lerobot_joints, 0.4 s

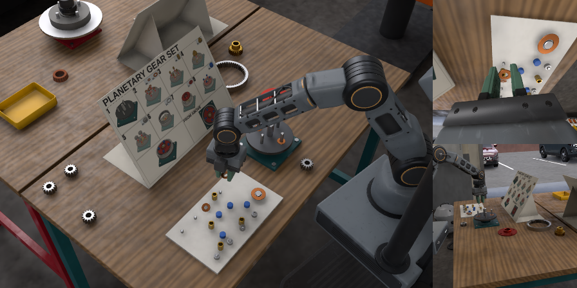R joints -48 29 95 0 56 111, 384 359 86, 0 0 -100, -89 -45 0, 22. Torso joints 459. Base. Camera -256 920 1189, 50 -42 -76, -63 -77 0
{"j1.pos": -47.9, "j2.pos": 28.9, "j3.pos": 94.7, "j4.pos": -0.2, "j5.pos": 56.3, "j6.pos": 111.3, "grip.pos": 24, "t1.pos": 459.4, "forward.pos": 0.0, "left.pos": 0.0, "turn_left.pos": 0.0}

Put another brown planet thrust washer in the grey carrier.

{"j1.pos": -37.0, "j2.pos": 19.0, "j3.pos": 106.2, "j4.pos": -0.4, "j5.pos": 55.0, "j6.pos": 100.5, "grip.pos": 15, "t1.pos": 459.4, "forward.pos": 0.0, "left.pos": 0.0, "turn_left.pos": 0.0}
